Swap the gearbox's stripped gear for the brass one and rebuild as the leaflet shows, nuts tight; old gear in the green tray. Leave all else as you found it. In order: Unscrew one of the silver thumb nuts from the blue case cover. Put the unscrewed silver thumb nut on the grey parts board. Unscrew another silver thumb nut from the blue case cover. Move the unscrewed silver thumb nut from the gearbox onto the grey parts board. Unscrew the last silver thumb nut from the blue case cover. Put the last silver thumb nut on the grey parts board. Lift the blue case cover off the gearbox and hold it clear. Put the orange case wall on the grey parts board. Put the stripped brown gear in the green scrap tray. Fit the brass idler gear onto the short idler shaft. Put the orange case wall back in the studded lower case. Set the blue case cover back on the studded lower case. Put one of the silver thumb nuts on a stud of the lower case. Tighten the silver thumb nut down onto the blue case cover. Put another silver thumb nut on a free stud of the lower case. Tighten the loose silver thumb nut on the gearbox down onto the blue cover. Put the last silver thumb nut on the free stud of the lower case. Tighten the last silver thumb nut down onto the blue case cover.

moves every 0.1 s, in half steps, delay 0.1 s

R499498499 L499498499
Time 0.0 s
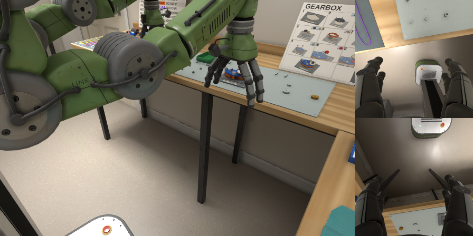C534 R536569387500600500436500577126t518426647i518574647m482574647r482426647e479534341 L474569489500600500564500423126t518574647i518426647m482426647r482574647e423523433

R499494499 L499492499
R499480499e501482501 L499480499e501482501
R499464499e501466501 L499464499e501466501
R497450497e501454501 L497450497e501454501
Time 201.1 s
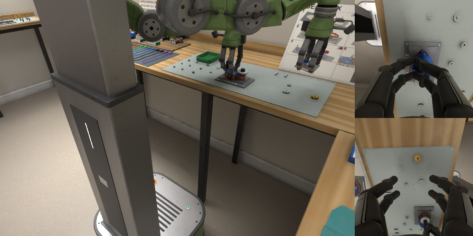C534 R612571439500600500436501423066t518459647i518541647m482541647r482459647e542525411 L550585467501600500545500590000t518506646i518493646m482493645r482506645e475541463

L491516482499376503500
L494516483499378503500r500497500
L498516482499378503500m500504500
L503516482499378503500
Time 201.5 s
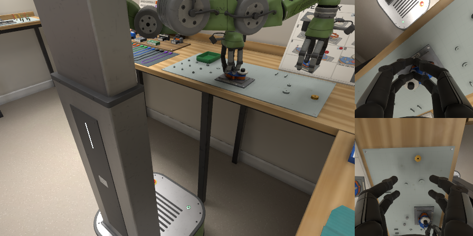C534 R612571439500600500436501423066t518459647i518541647m482541647r482459647e542525411 L550585463502600500459501591000t518506646i518493646m482493645r482506645e474538461

L508516486498376504500r500498500
L510514489498384504500
L504500495498426504500m500502500
L497486499
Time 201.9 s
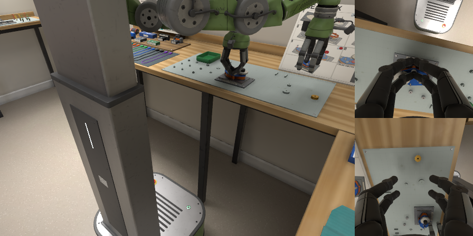C534 R612571439500600500436501423066t518459647i518541647m482541647r482459647e542525411 L553584460500600501408500539000t518506646i518493646m482494645r482507645e476533460

L498484504498494501500
L498490504
L497496502
Lm500503499
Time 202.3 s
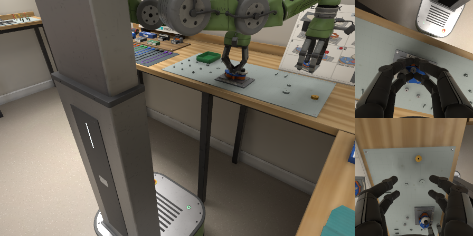C534 R612571439500600500436501423066t518459647i518541647m482541647r482459647e542525411 L553582461500600500407500536000t518506646i518493646m482493646r482507646e476531461

hold
hold
L490498504500548500500
L485498507500598500500
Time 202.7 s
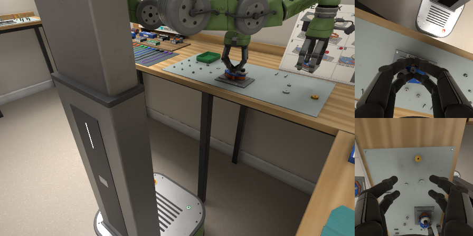C534 R612571439500600500436500423066t518459647i518541647m482541647r482459647e542525411 L553582461500600500408500540000t518506646i518493646m482494646r482507646e477531461

L482500509500618500500m500504499
L484500512500620500500
L490498514500620500500
L495498515500620500500
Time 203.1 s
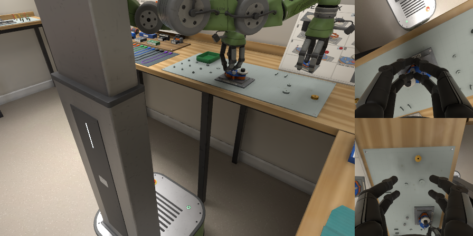C534 R612571439500600500436500423066t518459647i518541647m482541647r482459647e542525411 L550582464500600500482500598000t518506646i518493646m482494646r482507646e474536462

L501500516500620500500
L503500517500620500500m500503498
L507498515500620500500
L507502512502612499500
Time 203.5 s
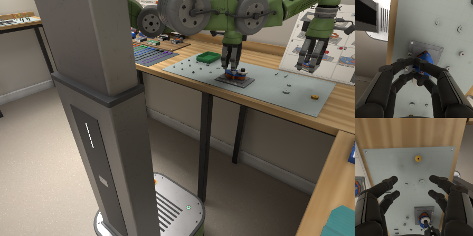C534 R612571439500600500436500423066t518459647i518541647m482541647r482459647e542525411 L551582467500600500565500576000t518506646i518493646m482494646r482507646e476539463

L504516507502570499500r500496499
L498528501500516500500
L491520496500454500500e493516500
L483518492500406500500e486512497
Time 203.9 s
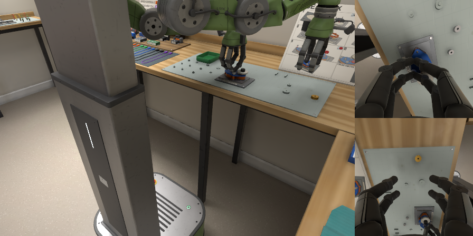C534 R612571439500600500436501423066t518459647i518541647m482541647r482459647e542525411 L552584468501600500577499564000t518506646i518493646m482493645r482506645e477541463

L484518486501382502500e486504492
L487518482499378503500
L490516480499376503500
L495516480499376503500r500498500
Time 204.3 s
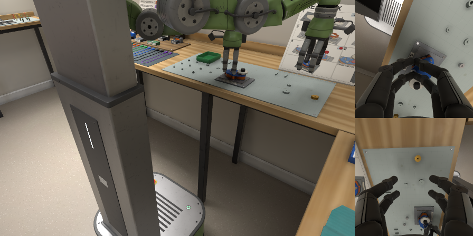C534 R612571439500600500436500423066t518459647i518541647m482541647r482459647e542525411 L550584465502600500501500600000t518506646i518493646m482493645r482505645e474540462

L497516480499378503500
L503516482498378504500
L508516486498376504500r500499500
L510514489498386504500m500503500
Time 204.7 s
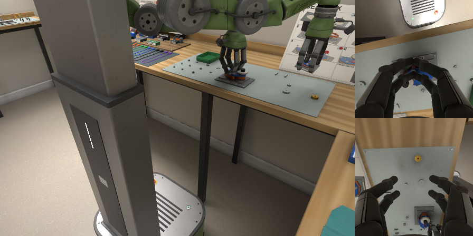C534 R612571439500600500436501423066t518459647i518541647m482541647r482459647e542525411 L552584461501600501423501564000t518506646i518493646m482494645r482506645e475535461

L506500494499426503500
L497486499498480501500
L490484504498542501500
Re500498500 L484488508498592501500e495516503
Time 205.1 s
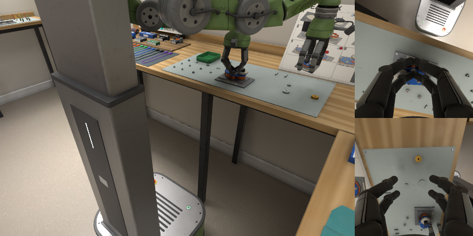C534 R613571439500600500436500423066t518459647i518541647m482541647r482459647e542525411 L552583461500600500413500549000t518506646i518493646m482494646r482507646e476533460

L481496512500616500500
L485498514500620500500
L492498517500618500500
L497500518500620500500r500497499
